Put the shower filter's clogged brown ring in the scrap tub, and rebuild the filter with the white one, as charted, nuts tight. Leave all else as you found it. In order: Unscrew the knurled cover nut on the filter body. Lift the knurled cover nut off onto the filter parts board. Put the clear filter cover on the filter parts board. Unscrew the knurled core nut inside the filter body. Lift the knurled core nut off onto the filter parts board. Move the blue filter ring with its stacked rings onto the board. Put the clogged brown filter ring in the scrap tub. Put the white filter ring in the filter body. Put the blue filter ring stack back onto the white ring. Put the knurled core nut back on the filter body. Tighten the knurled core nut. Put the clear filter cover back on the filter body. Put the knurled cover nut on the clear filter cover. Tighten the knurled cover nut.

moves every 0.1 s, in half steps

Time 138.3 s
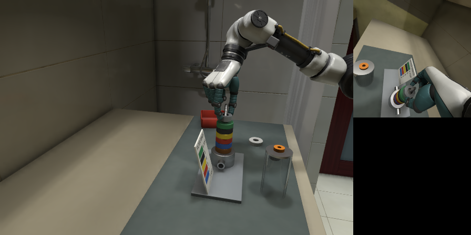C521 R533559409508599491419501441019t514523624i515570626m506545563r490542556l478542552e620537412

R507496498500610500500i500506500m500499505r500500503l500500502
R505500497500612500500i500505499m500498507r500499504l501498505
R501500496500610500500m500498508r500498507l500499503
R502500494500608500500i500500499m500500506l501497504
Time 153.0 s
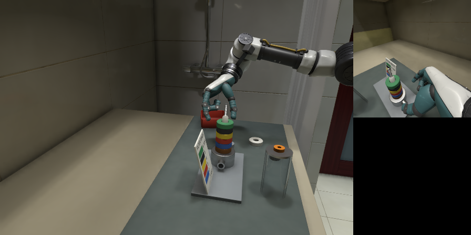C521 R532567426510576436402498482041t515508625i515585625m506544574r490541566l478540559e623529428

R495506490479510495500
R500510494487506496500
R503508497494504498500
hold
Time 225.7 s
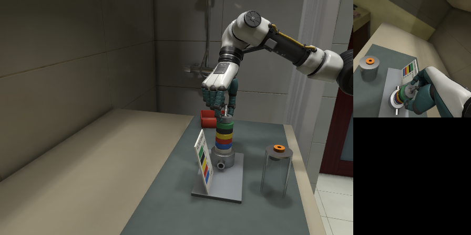C521 R532560409509599493438500421025t515519624i515575625m506543574r490540566l478540559e615531412

hold
hold
hold
hold
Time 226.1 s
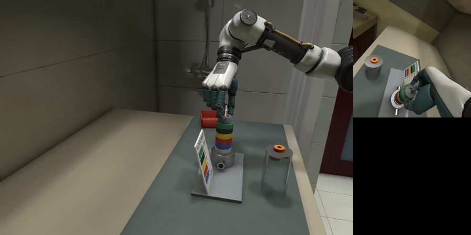C521 R533560409510599493441500419025t515519624i515575625m506543574r490540566l479539560e614530412

Rt500505500i500496500
hold
Ri500496500
Rt500504500i500496500
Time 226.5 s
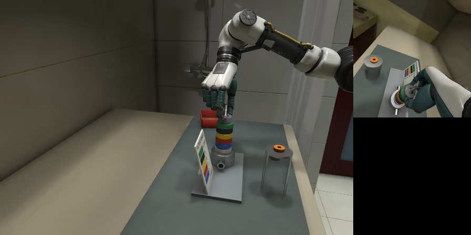C521 R533560409510599493441500419019t515523624i515571625m506543574r490540566l479539560e614530412

R503496499500502500500t500504500i500496500
R503496499500508500500t500501500i500496500
R503498499502542501500t500501500i500498500
R504498499502580501500t500506499i500494499m500500498r500500499l500500499
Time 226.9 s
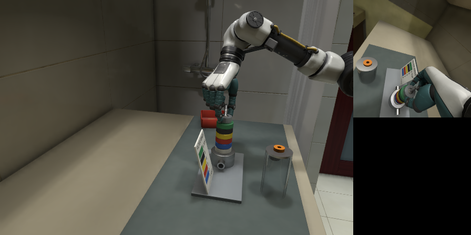C521 R533560409508599491426500433017t515524625i515569626m506543574r490540566l479539560e617533412

R506498500500602500500t501511498i501491498m500500497r500500497l500500497
R504498499500612500500t501512497i501489497m500500497l501500497
R503498497502612501500t501512497i502487497m500500497r500500497
R503496497502612501500m500500497r500500497l501501497
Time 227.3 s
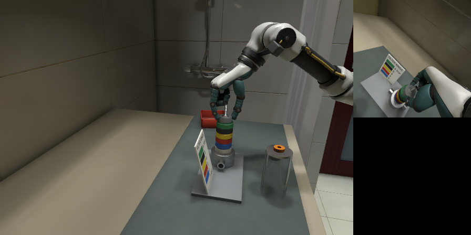C521 R533560409499599488400500507015t515526624i515569625m507543571r491540562l479539557e627546404

R503496497502608501500m500500497
R503496497502610501500i501488497m500500497r500500497
R503496497500610500500m500500497r499500497l500500498
R503496497501612498500
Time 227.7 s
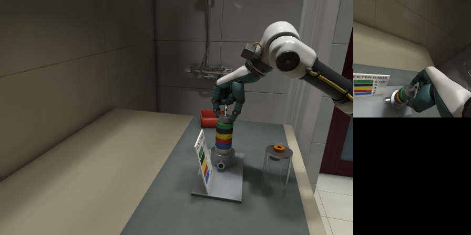C521 R533560409490599491436501577015t515526624i515568625m507543567r490540559l479540554e626548385

R503496497503612499500m500500497r500501497l500500498
R503496497503612499500
R503496497502612501500
R501496496502606501500m500501498r499501499l500501499
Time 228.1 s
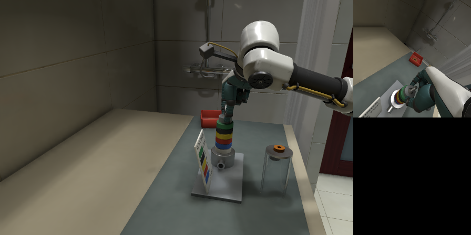C521 R533560409488599501512500599015t515525624i515568625m507543564r491541557l479540552e614538375

R503496497502586501500
R503496497500546500500
R504494499500516500500t502512497m500501499r500502499l500501499
hold
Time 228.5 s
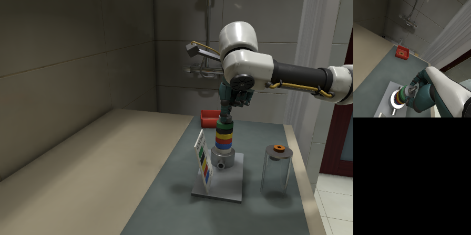C521 R533560409489599505541500591016t515525624i515568625m507545563r490542556l478541551e607528375

hold
R503496499t501508499i501494499
R503496499500492500500t500501500i500499500r500499500
R503496499500460500500t500498500i500502500l500500501
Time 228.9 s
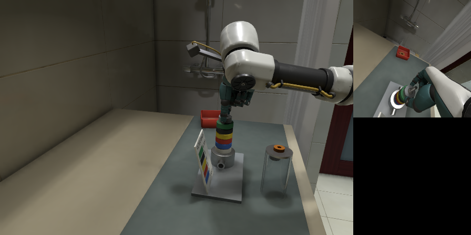C521 R533560409489599504536500593018t515524625i515569625m507545562r490543556l478542551e607528375

R503496499500426500500t500497500i500504500
R503496499500404500500t499495500i500506500m500499502r500499502
R502498501500394500500t499495500m500498506r500499504l501498503
R502498501500388500500t500497500m500498507l501497504
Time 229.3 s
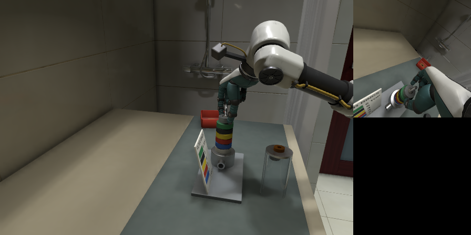C521 R533560409489599496466500594025t515519625i515574625m507543566r490541558l478540553e619542377

R502496501500386500500t500499500m500499507r500499507l501498505
R500496500500386500500m500500506r500499505
R498496499499390502500r500499504l501499503
R498496499499388502500m500501503r500500502l500500502
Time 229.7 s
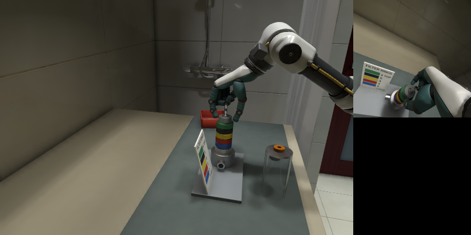C521 R533560409495599489408500540025t515519625i515575625m507543573r490540564l479538558e627549390

R501496498500390500500r500500502
R501496498500390500500
R501496498498390499500l500500501
R501496498498388499500
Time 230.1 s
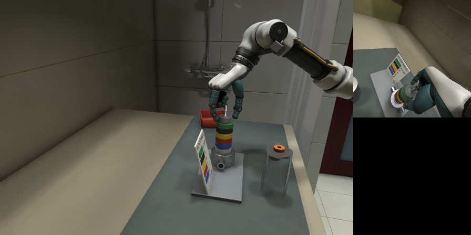C521 R533561409505599490408500461026t515519625i515575625m507544574r490540566l478539559e625543409

R499494497498392499500
R499494496498408499500
R503494497498446499500
R505494497
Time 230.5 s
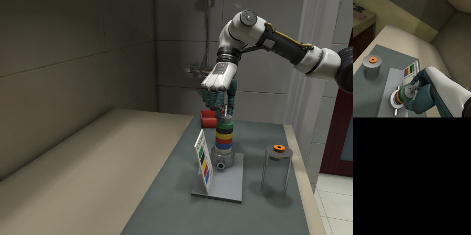C521 R532560409510599493441500419026t515519625i515575625m507544574r490540566l478539559e614531412

hold
hold
R503498499500500500500
Rt500503500i500497500
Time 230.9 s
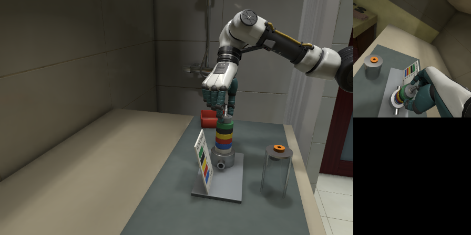C521 R533560409510599493441500419026t515519625i515575625m507544574r490540566l478539559e614530412

Rt500506500i500495500
Ri500495500
Rt500505500i500495500
Rt500500499i500497500
R503496499500502500500t500504499i500495499
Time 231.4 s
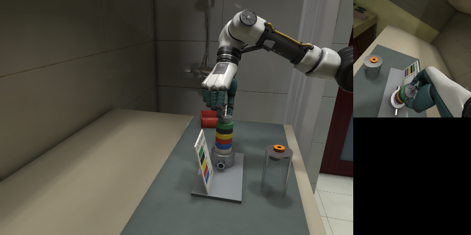C521 R533560409510599493441500419020t515523624i515571626m507544574r490540566l478539559e614530412

Rt501509498i501491498m500500497r500500498l501501498
R503496499502530501500t501513497i501488497r500500497l501501497
R504496499502572501500m500500497
R506496500500598500500m500500497r500500497l501500498
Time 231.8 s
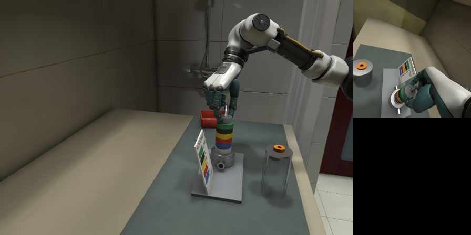C521 R533560409507599490417500444017t515525624i515570625m507544571r490540563l479540556e619536412

R505496497500608500500m500500497r500500497l500500498
R503496497500610500500i502488497m500500497l500500498
R503496497500612500500m500500497r500500497l500500498
R503496497502610501500t502511498m500500497l500501498
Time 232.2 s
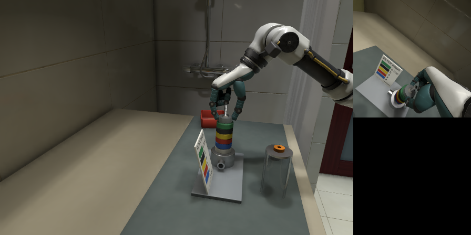C521 R533561409497599488402500521017t514525624i516569625m507544567r490540560l479540554e628548401

R503496497502610501500m500500497r500501497l500501498
R503496497501610498500
R503496497501610498500m500500497r500501498l500501498
R503496497503614499500
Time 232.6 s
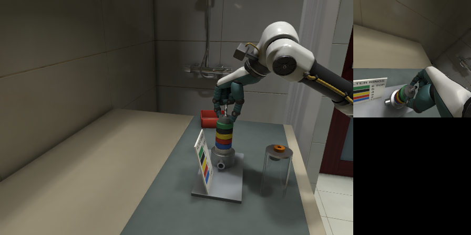C521 R533561409490599493447501585017t515524624i516569625m507544564r490541557l478541552e624547382

R502496494503614499500
R502496494503612499500i501490498m500501499r499501499
R501496496500604500500
R501496496500594500500
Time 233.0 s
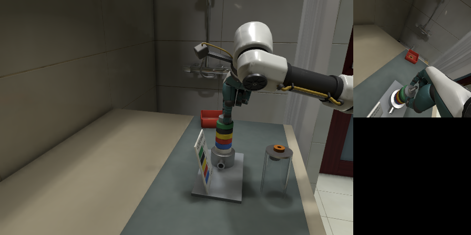C521 R533561409488599502523500597018t514524624i516569625m507545562r490542556l478541551e612535375

R503494497500560500500
R503494499500524500500
R503496499500504500500
Rt504512498r500501499l500501500
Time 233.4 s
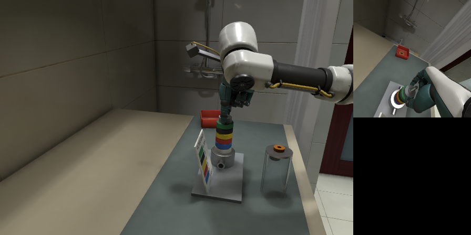C521 R533561409489599505540500591017t514524624i516569625m507545562r490542556l478541551e607528375

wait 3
R503494499
hold
hold
Rt502509498i500491498
